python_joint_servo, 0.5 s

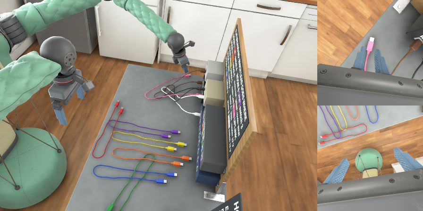R joints 119 48 -93 118 -65 97 -110, 620 -167 308, 0 0 -100, 0 -100 0, 110. L joints 109 53 -120 87 80 -66 68, 931 490 57, 35 21 -91, 52 -85 0, 22. Torso joints 452. Camera 968 -635 902, -10 68 -72, 97 23 8
right.servo_j([2.073, 0.843, -1.631, 2.054, -1.135, 1.692, -1.913])
right.gripper.move(0.110)
left.servo_j([1.910, 0.925, -2.089, 1.519, 1.389, -1.153, 1.195])
left.gripper.move(0.022)
torso.move(0.452)

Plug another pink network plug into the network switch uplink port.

left.servo_j([1.884, 0.922, -2.087, 1.509, 1.373, -1.127, 1.174])
